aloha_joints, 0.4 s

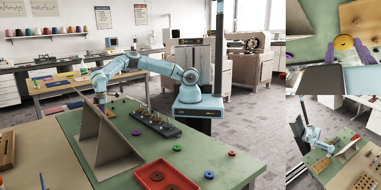R joints -99 -68 -111 79 -90 90 4, 464 -457 69, 0 0 -100, -64 -76 0, 47. Torso joints 524. Base. Camera 1408 132 481, -90 -32 -29, -31 95 -8
[-1.732, -1.187, -1.931, 1.375, -1.578, 1.576, 0.070, 0.65, 0.524, 0.000, 0.000, 0.000]

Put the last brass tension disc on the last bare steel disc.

[-1.753, -1.132, -1.847, 1.612, -1.582, 1.555, 0.341, 0.51, 0.524, 0.000, 0.000, 0.000]
